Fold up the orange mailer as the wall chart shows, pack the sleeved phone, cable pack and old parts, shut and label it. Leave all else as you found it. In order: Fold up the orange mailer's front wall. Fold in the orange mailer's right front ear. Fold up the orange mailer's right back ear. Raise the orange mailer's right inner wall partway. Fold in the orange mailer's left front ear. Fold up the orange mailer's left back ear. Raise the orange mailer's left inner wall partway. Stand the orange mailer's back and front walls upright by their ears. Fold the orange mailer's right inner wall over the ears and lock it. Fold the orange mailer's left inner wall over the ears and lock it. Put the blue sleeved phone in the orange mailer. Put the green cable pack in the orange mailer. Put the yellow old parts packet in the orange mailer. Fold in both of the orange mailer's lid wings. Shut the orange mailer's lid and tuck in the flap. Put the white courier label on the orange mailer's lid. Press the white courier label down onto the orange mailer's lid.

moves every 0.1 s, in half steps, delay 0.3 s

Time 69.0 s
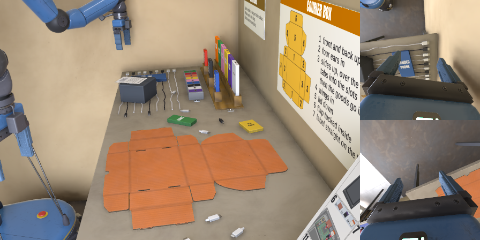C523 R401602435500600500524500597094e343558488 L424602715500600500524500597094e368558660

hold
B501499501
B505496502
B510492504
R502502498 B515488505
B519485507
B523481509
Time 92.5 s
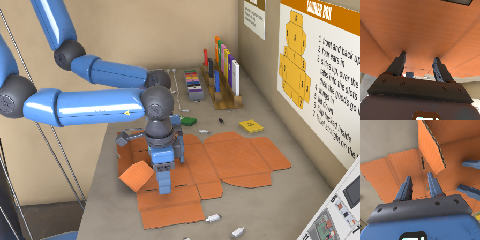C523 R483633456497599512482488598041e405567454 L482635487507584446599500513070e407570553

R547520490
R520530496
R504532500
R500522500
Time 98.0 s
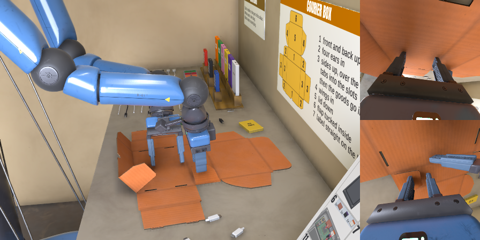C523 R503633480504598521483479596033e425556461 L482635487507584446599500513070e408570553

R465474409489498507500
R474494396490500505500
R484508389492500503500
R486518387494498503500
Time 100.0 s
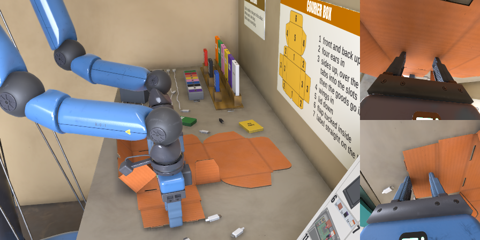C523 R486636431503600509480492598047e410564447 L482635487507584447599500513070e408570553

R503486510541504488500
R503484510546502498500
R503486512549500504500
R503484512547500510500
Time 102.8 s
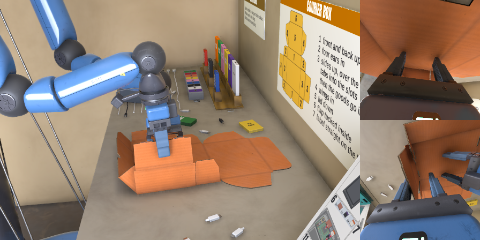C523 R481610462507600503483499599045e400569458 L482635487507584446599500513070e408570553

R499486532508420495515 L497442516508480501491
R491514557510408495500 L459442538514466501500
R486540568511408493524 L425450555520450502484
R484558570513408491500 L411454562524442504500
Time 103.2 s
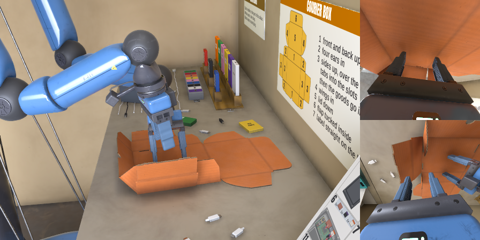C523 R483602457513599510455496589045e399569455 L483630488510586450598500519070e407570553

R484566568515408489508 L410456565524440504494
R486570566513412491500 L412468566520436504500
R488570563513418491503 L412482570514430503494
R492570545509440493500 L412502574504422500500
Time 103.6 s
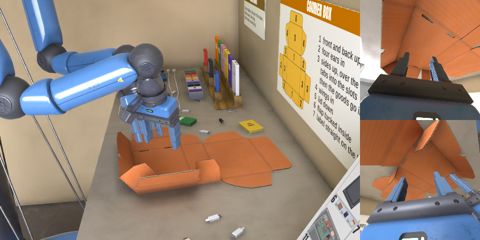C523 R480611472505596526408495538076e399569457 L467619500523593470584496554048e391573561

R494570525506466495500 L411518579498418496494
R497556510502486498500 L413526578495418494500
R498542502 L424532573495420494500
R500532498 L461556552491434495500
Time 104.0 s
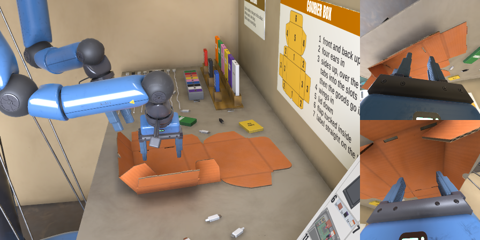C523 R478627483494594534401498486080e401569458 L448616515533594492544492590036e375572574

R502526498 L501576530490452497500
R502524500 L540560518492472501500
R500528500 L569532510495488507500
R500530498 L580512499496496520500
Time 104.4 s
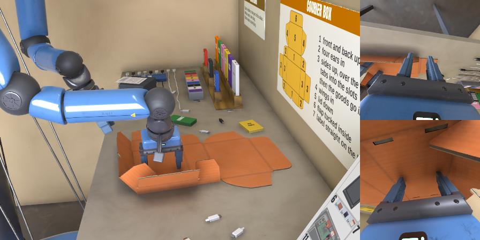C523 R477636484493594534402499483080e403568459 L436626528537593506492496600036e368568589

L581506486495500533500
L577514465492502541500
L565504444488502541500
L540498432485502530500
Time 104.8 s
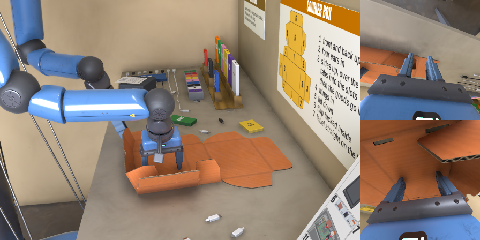C523 R478636484494594534401500483080e404567459 L448630530528596504482501598035e368570578

L517500428482500518500
L498502434481500508500
L491504447484500501500
L493504470
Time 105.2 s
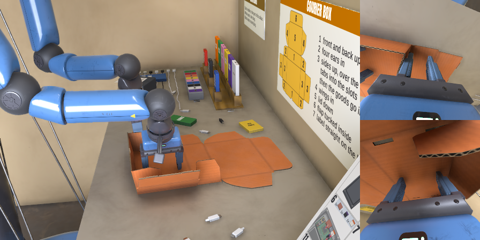C523 R478636484494594535401500483080e403568459 L459632518504600494483506598036e387573563

L499504490
L504502498498500500500
hold
L508502501
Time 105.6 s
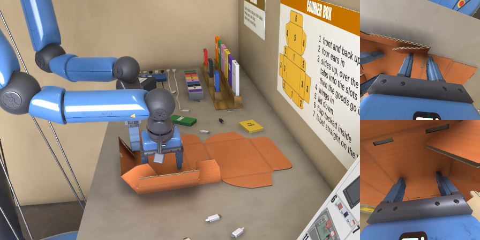C523 R478636484494594534401500483080e404568459 L457632510503599485483515597036e390573562

L519504508
L534502517502502502503
L557502533504504502500
L581500549506504501505
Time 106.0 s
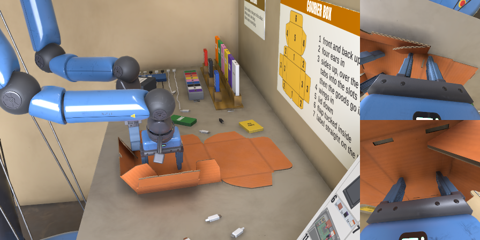C523 R478636484494594534401500483080e404568459 L458632510503599484483516597036e389573562

L594500560508504501500
L598500561508504501503
L600500561506504499500
L596500557506504499500
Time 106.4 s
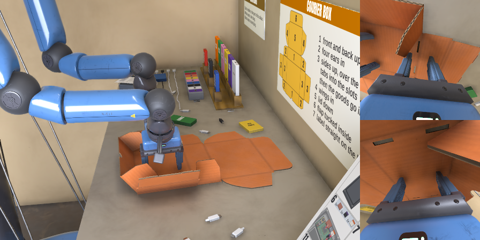C523 R478636484494594534401500483080e404568459 L471632519502599487485513598041e396572559

L570510542
L542522522504500502500
L521532508
L512532495
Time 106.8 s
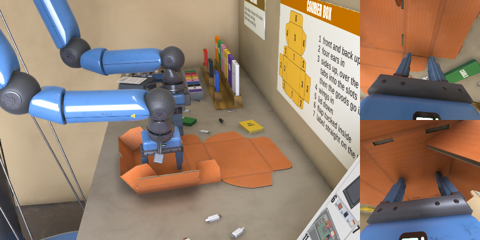C523 R478636484494594534401500483080e403568459 L490632532501600491488509599044e412569557

L506524481
L507510471
L507508471498502500500
L508506481498502498500
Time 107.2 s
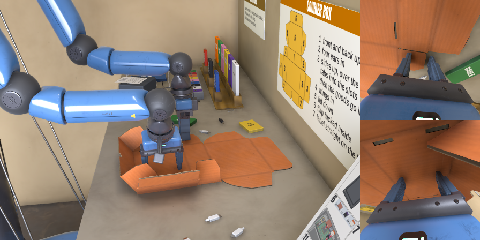C523 R478636484494594534401500483080e403568459 L494637533501600493488507599045e417567556

L508500483497500492500
L506494483497500484500
L504492484496500474500
L504492484491498469500
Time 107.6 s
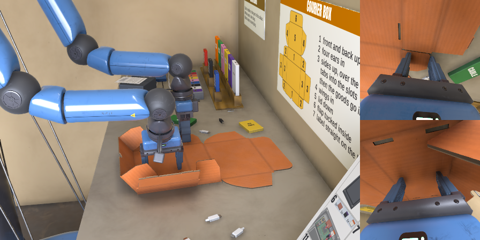C523 R478636484494594534401500483080e404568459 L494637531502600495488505599046e418567555

L505492486488494475500
L505492486482492484500
L505494486481492488500
L506496483481492490500
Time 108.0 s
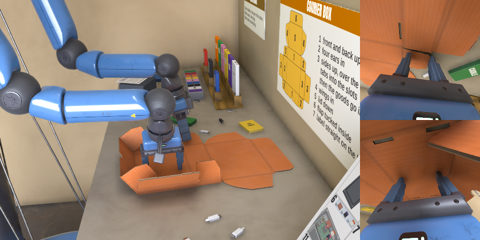C523 R478636483494594534401500484080e403568459 L495635530521597493487510599046e408570557

L504494484481494492500
L504492484479496494500
L504492482480498496500
L504490482480500498500
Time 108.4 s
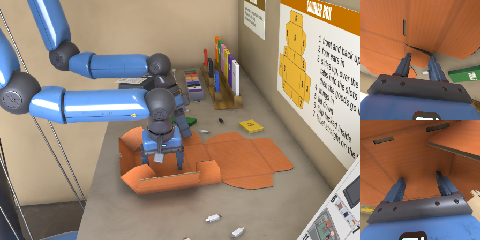C523 R478636483494594533401500484080e403568459 L495633530531594485483521596046e401572560

L506484477476502500500
L505478471474504504500
L509476469483508514500
L509476465494512521500
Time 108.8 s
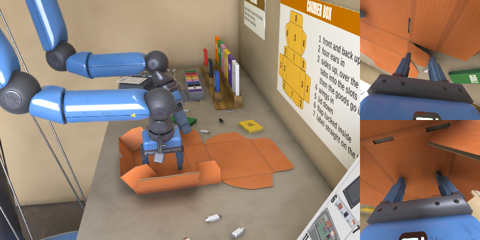C523 R478636483494594533401500484080e404568459 L495630529534590474483533593045e398572561

L510480457506510524500
L511488449518508524500
L515498442526504518500
L516510438525502512494
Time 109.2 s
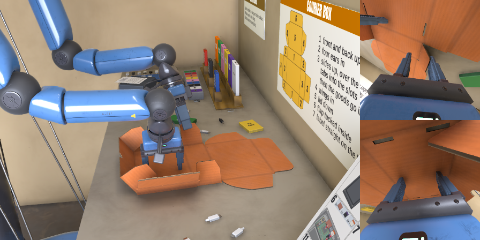C523 R478636483494594534401500484080e404568459 L496625522522591464485539591044e404571560

L515526442519500506500
L516536452508500503489
L515542468500500500500
L512540481496500498500
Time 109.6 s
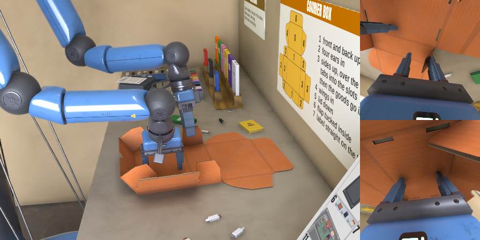C523 R478636483494594534401500484080e403568459 L498625509510598480484521596044e417567552

L507526491
L506510497
L506504499498500500500
hold
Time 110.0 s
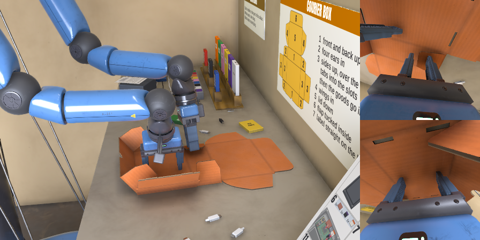C523 R478636483494594534401500484080e403568459 L500633503511598481484520597033e423564547

hold
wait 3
L508506499
L510508499
hold
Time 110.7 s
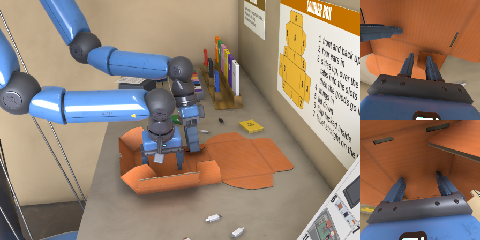C523 R478636483494594534401500484080e404568459 L500633503511597480484521596033e423564547

hold
L493496507502500504503
L478484518505502506510
L457470534507504509500
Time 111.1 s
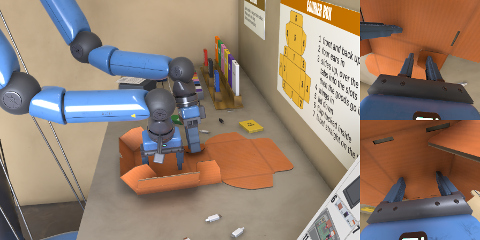C523 R478636483494594534401500484080e404568459 L501633503511597480484521596033e423563547

L440462550509504513512
L440474570509502511500
L446492585509500507500
L449506595507500505500
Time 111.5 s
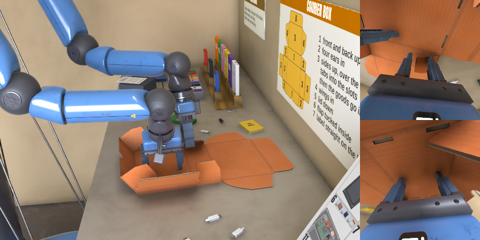C523 R478636483494594534401500484080e403568459 L495629507507598483484518597043e419566549

L451516599506502503500
L449524597506502501500
L448530591504504502500
L456536572502504502500
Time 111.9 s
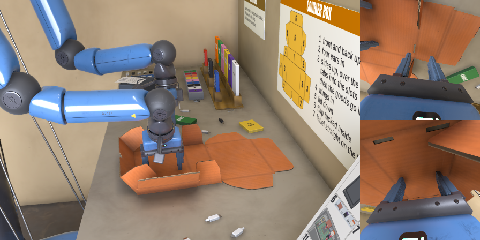C523 R478636483494594534401500484080e404568459 L482625525502599489484511598045e406571557

L469538551502504502500
L486540525
L498540504
L506526483
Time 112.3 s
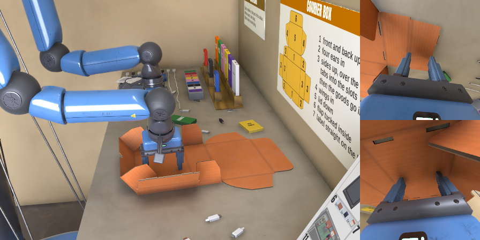C523 R478636483494594534401500484080e404568459 L470631544501600491487509599045e391573563

L509510471500500500500
L509510471
L508508479
L507500485496500496500
